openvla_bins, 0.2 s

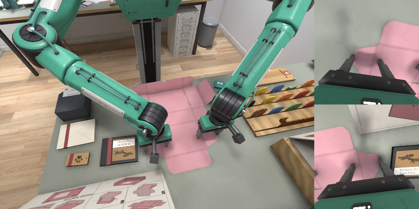R -5 164 584, 4 59 80, -98 19 -10, 73. L 208 121 610, -2 60 80, -98 16 -14, 73. Base. Camera 579, -2 -59 -80

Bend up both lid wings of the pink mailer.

129 126 124 127 124 132 162 128 125 125 129 133 125 162 128 128 128
